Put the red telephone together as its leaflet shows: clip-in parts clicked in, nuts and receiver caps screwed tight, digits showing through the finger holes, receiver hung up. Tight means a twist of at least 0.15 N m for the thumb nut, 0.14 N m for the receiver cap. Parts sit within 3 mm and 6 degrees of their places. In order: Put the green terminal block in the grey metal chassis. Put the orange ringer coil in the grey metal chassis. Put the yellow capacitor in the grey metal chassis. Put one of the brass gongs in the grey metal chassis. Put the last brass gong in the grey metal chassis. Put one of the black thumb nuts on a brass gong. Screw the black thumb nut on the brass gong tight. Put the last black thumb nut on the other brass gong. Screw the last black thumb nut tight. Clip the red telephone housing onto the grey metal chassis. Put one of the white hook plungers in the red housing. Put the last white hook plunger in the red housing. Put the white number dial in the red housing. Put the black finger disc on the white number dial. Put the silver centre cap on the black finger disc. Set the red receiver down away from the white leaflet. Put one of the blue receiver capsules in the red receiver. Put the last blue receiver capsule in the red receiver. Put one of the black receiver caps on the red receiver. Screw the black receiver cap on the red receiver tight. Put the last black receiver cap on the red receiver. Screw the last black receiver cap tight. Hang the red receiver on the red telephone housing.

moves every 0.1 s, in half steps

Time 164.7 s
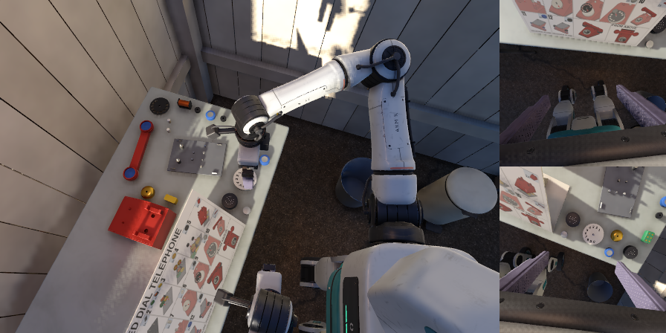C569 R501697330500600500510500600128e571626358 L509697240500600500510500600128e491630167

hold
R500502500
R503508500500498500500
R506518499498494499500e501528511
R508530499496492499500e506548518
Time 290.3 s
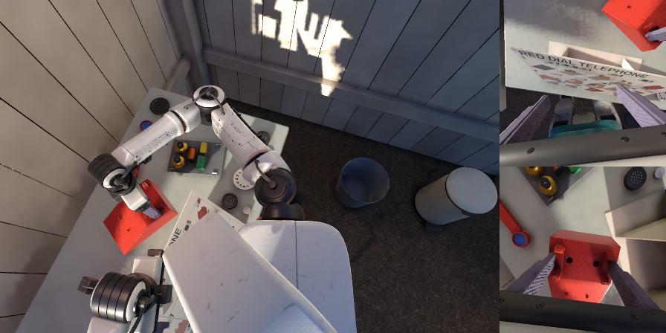C569 R422720311500600500568500427101e476668361 L452687247500600500503500600128e441626173

R513484539500434500500
R513484539500432500500
R512486538500432500500
R512488538500434500500
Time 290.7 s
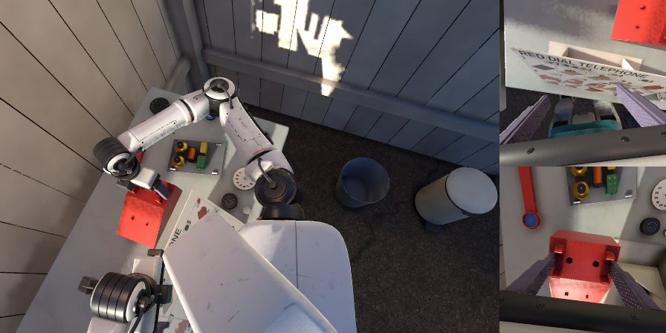C569 R425717319500600500595500470101e482665366 L452687247500600500503500600128e441626173

R513490539500434500500
R515492540500432500500
R515492540501432501500
R512494540501432501500
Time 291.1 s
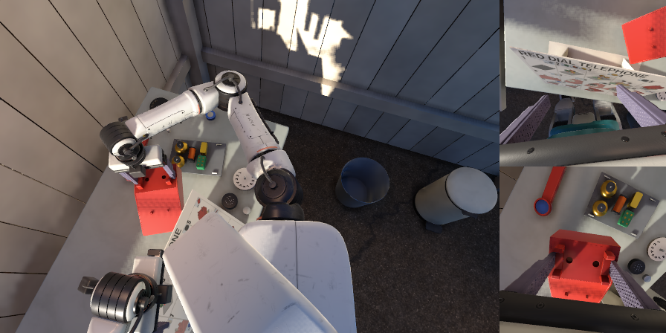C569 R428715328500600500598500521101e489663369 L452687247500600500503500600128e441626173

R512496540500432500500
R513500542500434500500
R515504543501434499500
R516512545501432499500
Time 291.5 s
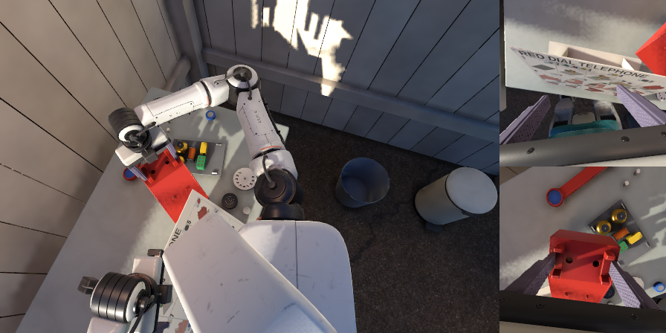C569 R431716337500600500575500566101e496661372 L452687247500600500503500600128e441626173

R515520543500432500500
R513534536500432500500
R510544528500434500500
R505546518500444500500
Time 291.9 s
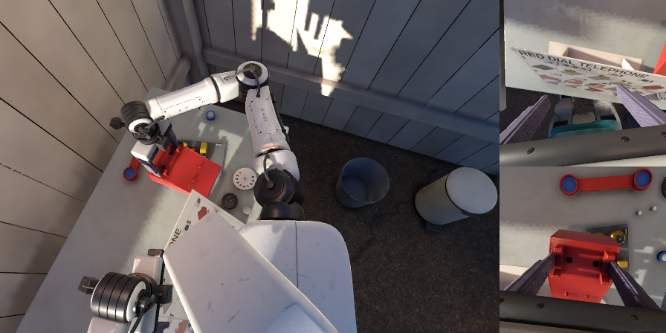C569 R433723345500600500533500595101e503660373 L452687247500600500503500600128e441626173

R503540511500458500500
R503524503501474499500
R500510500
R499500499500498500500
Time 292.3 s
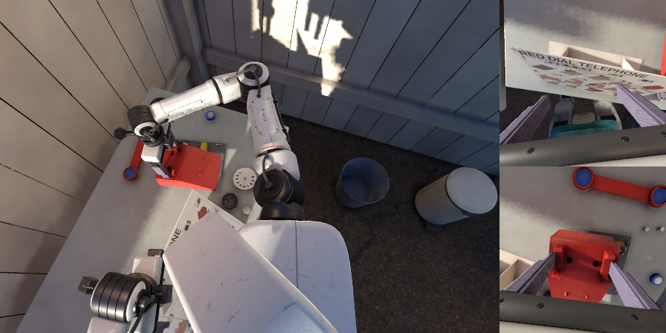C569 R434729347500600500512500599101e504661373 L452687247500600500503500600128e441626173

hold
hold
hold
R503492524
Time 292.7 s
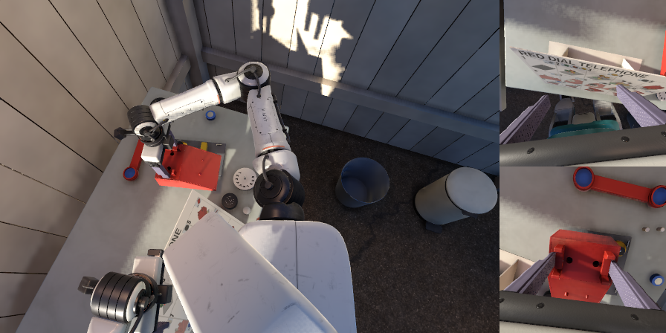C569 R434729347500600500512500599101e504661373 L452687247500600500503500600128e441626173

R505484551
R509482573
R510488579
R507508561
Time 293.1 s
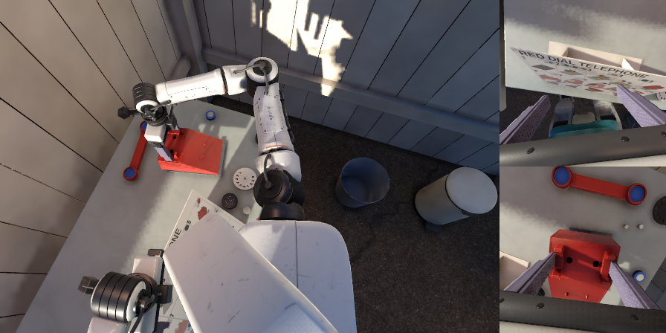C569 R435726362500600500512500599101e509658374 L452687247500600500503500600128e441626173

R504526534
R502524513
R502510504
hold
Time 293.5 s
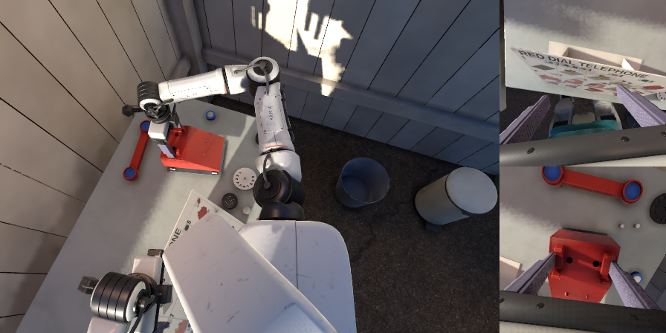C569 R436730365500600500512500599101e510658374 L452687247500600500503500600128e441626173

hold
hold
R499502499
R500504497499500501500
R501512499
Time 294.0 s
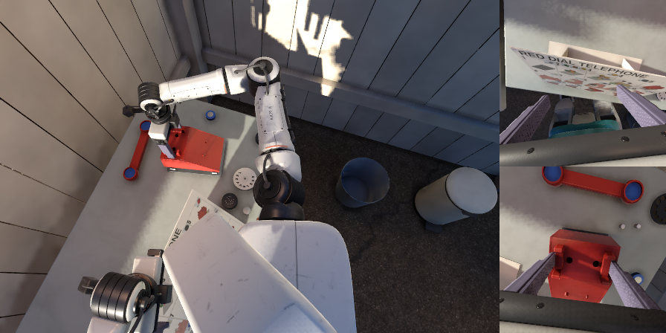C569 R436731365499600500512500599101e511658374 L452687247500600500503500600128e441626173

R500520500
R500522500
R500522500
R500520500
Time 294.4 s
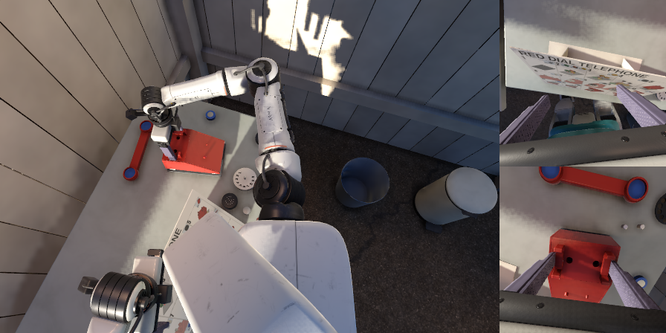C569 R436736365499600500512501599101e510659374 L452687247500600500503500600128e441626173

R501518499
R500516500
R500514500
R500512500
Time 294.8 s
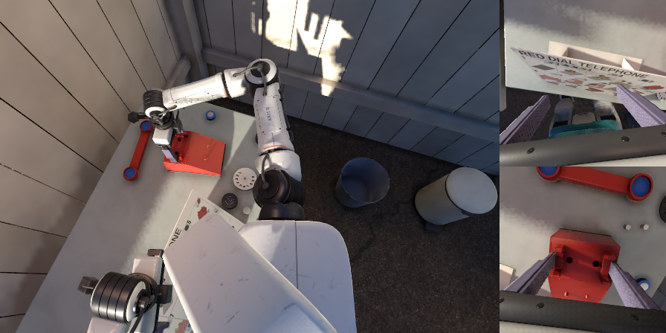C569 R436740365499600499512501599101e510659374 L452687247500600500503500600128e441626173

R500510500
hold
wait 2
R500510500
R500518500
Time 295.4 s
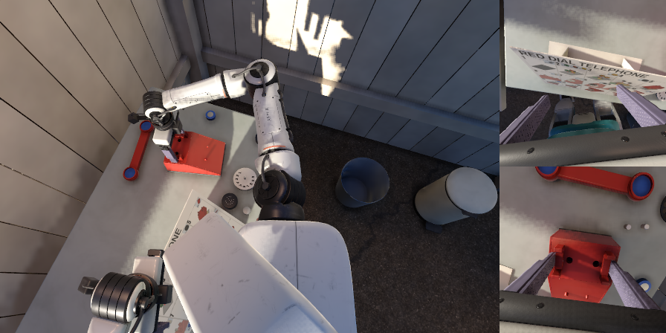C569 R436741365500600500512500599101e509660374 L452687247500600500503500600128e441626173

R500524500
R501528499
R501530499
hold
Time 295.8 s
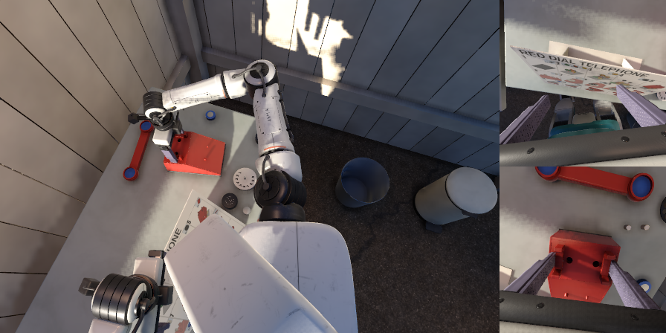C569 R436741365499600500512500599101e509660374 L453687247500600500503500600128e441626173

hold
hold
R503520500
R503512500
R503506500
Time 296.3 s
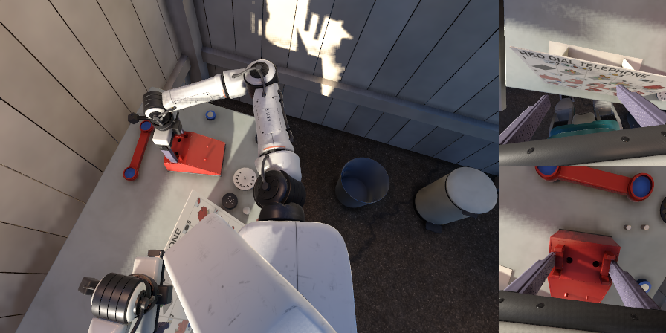C569 R436741365499600500512500599101e509660374 L452687247500600500503500600128e441626173

R501502499
R501502499
R501502499
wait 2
R501502499500500500515
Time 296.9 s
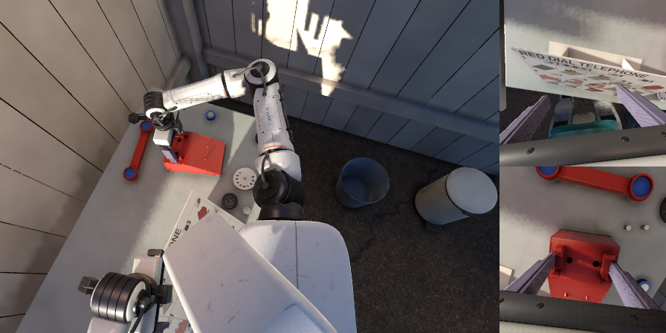C569 R436741365499600500512500599101e510660374 L452687247500600500503500600128e441626173

hold
R500502500499500499500
hold
hold
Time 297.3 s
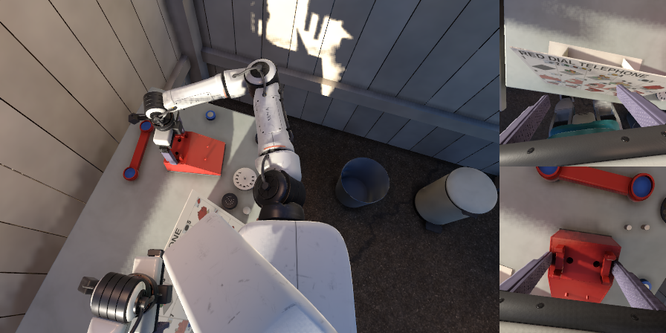C569 R436741365499600500511500599116e510660374 L452687247500600500503500600128e441626173

R500502500
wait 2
R507494501
R516486501
R523476499
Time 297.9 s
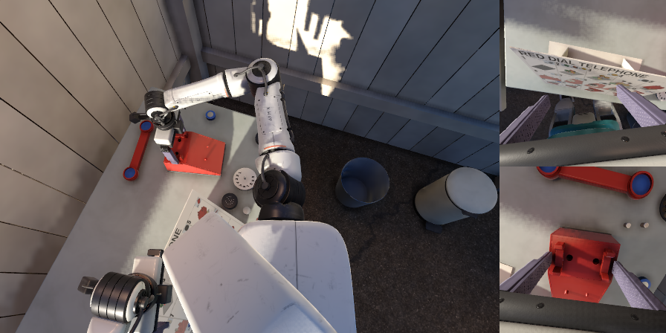C569 R437739365499600500512500599116e511658374 L452687247500600500503500600128e441626173

R525472496
R522476496
R517482499501500499500
R510490501
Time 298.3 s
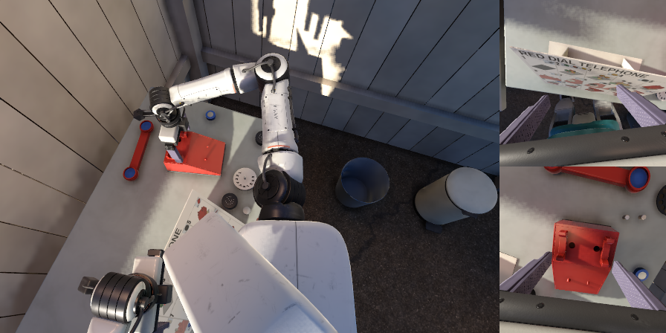C569 R442735364499600500512500599116e516655375 L452687247500600500503500600128e441626173

hold
R501500499499500499500
R501500499499500499460
R499500499500500500460
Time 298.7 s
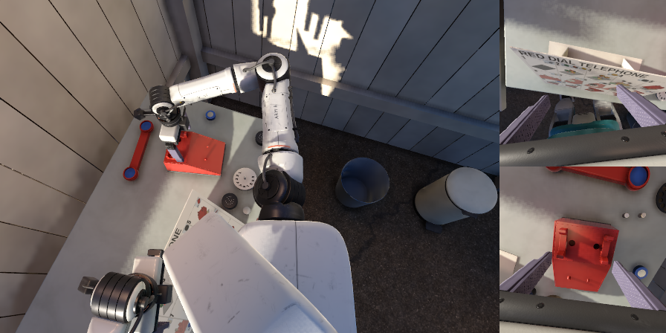C569 R443734364500600500512500599116e516655375 L452687247500600500503500600128e441626173

R499500499500500500460
R500500500
R500500500500500500460
R500502500500500500460
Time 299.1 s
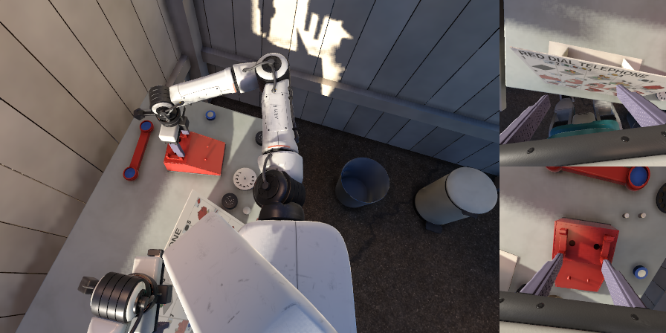C569 R443734364500600500512500599066e516655375 L452687247500600500503500600128e441626173

R500502500500500500460
R500500500500500500460
R500500500500500500475
hold
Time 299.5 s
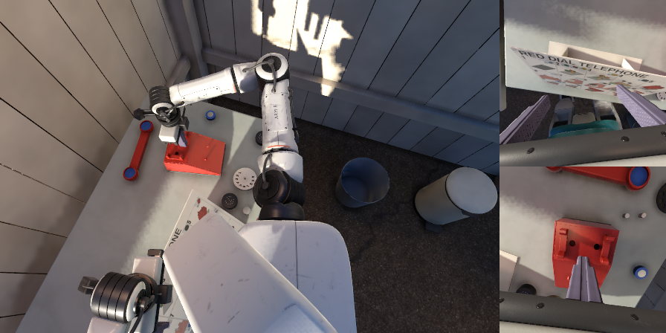C569 R443734364500600500512500599000e516655375 L452687247500600500503500600128e441626173

hold
R500506500
R500512500
R500518500
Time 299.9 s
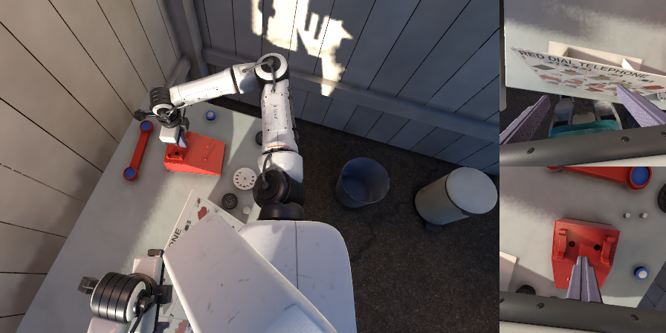C569 R443735364500600500512500599000e516655375 L452687247500600500503500600128e441626173

R501522501
R500524500
R500522500
R499518501
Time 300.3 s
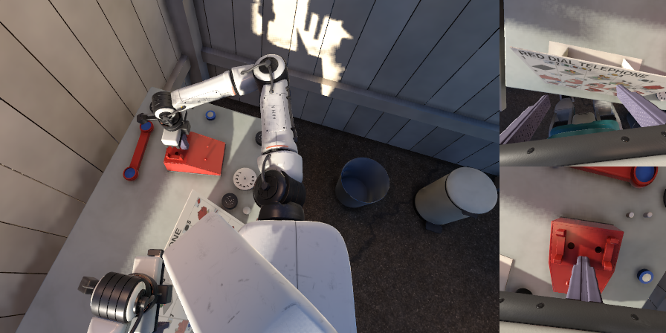C569 R443740364500600500512500599000e515656375 L452687247500600500503500600128e441626173

R499514501
R500508500
hold
hold
R500520500
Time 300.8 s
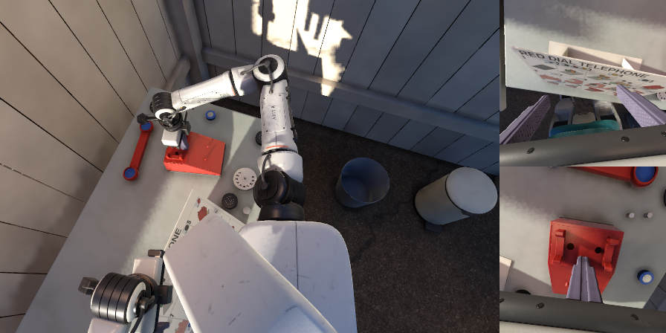C569 R443741365500600500512500599000e515656375 L452687247500600500503500600128e441626173

R501532499
R503540500
R503546500
R501550499
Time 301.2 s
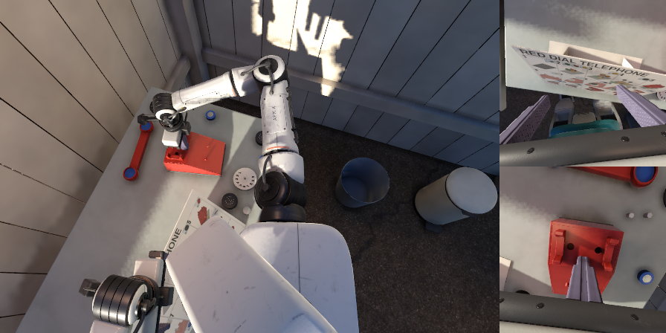C569 R443741365500600500512500599000e515656375 L453686246500600501503499600128e441626173

R501552499
hold
R496508504499500499510 L493502507
R496508504499500499505
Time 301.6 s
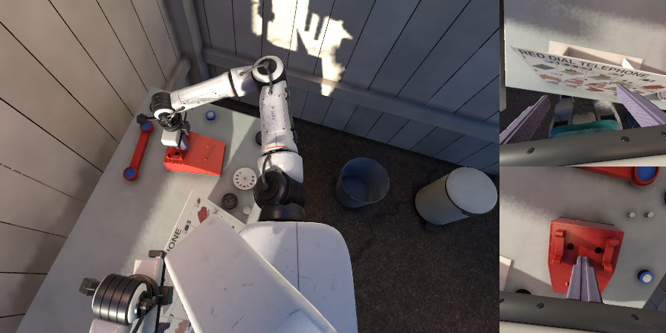C569 R442741365501600500512500599000e514657375 L452687247500600500503500600128e441627173

hold
hold
hold
R500506500501500501500
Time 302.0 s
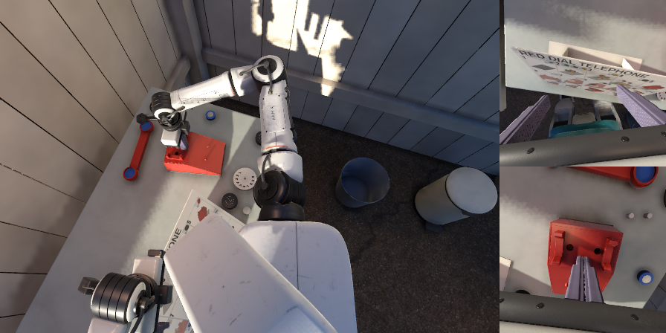C569 R442741365500600500512500599000e514657375 L452687247500600500503500600128e441626173

R504506498500500503500
hold
hold
R504476498
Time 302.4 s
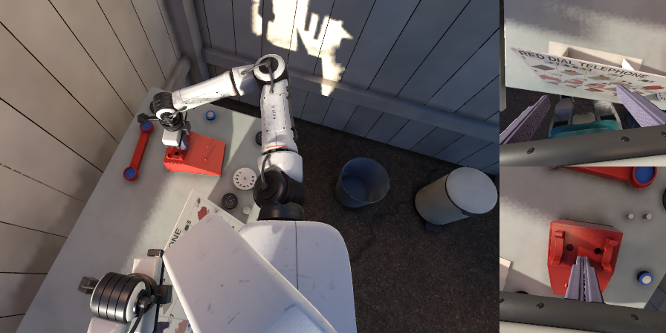C569 R443741365499600500512500599000e515656375 L452687247500600500503500600128e441626173

R500448503500504497500
R480438522500516500500
R462452541500528500532
R453476555500536500500
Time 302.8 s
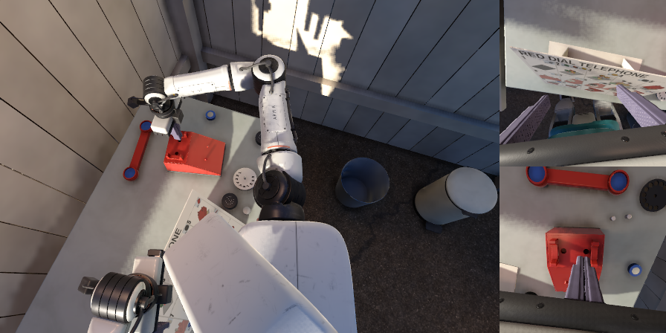C569 R437729371499600500526500596000e514656375 L452687247500600500503500600128e441626173

R453496558500538500500
R454508553500536500500
R457514550500536500500
R459522549501536501500
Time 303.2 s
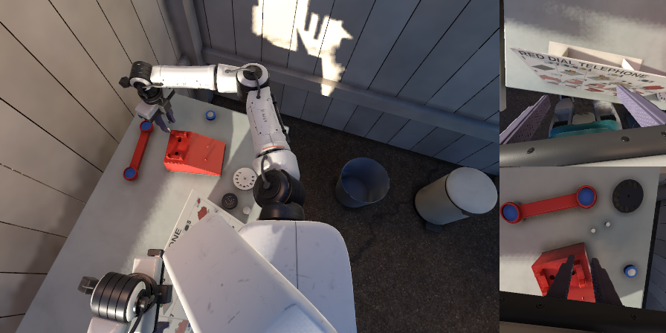C569 R427731383500600499553501585032e503662373 L452687247500600500503500600128e441626173

R460530547503536500500
R465546541503538500500
R471562535501536501500
R481570524501526501500
